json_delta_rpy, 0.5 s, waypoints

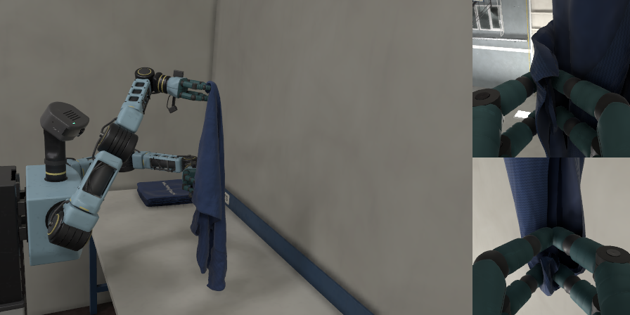R 513 -101 1571, 77 -63 -8, 63 77 1, 0, tips 19 -4 131, 19 5 132, -19 7 131, -19 -9 133. L 492 -108 1253, -24 -97 0, 97 -24 -1, 0, tips 18 5 132, 19 -11 133, -19 -7 132, -19 8 132. Base. Camera -16 -1368 1750, 44 85 -27, 90 -44 9

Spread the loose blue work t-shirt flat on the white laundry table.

{"right": {"position": {"x": -0.3, "y": 0.2, "z": 17.0}, "rotation": {"roll": -0.1, "pitch": -0.1, "yaw": 0.0}, "thumb": {"thumb_x": 0.0, "thumb_y": 26.4, "thumb_z": -17.3}, "index": {"index_x": 0.0, "index_y": -38.7, "index_z": -30.9}, "middle": {"middle_x": 0.0, "middle_y": -38.1, "middle_z": -29.2}, "ring": {"ring_x": 0.0, "ring_y": 41.0, "ring_z": -30.2}}, "left": {"position": {"x": 0.0, "y": 0.6, "z": 16.9}, "rotation": {"roll": 0.0, "pitch": -0.1, "yaw": 0.0}, "thumb": {"thumb_x": 0.2, "thumb_y": -28.4, "thumb_z": -18.6}, "index": {"index_x": 0.0, "index_y": 41.6, "index_z": -30.8}, "middle": {"middle_x": 0.0, "middle_y": 38.4, "middle_z": -29.8}, "ring": {"ring_x": 0.0, "ring_y": -38.7, "ring_z": -29.6}}, "base": {"forward": 0.1, "left": 0.0, "turn_left": 0.0}}
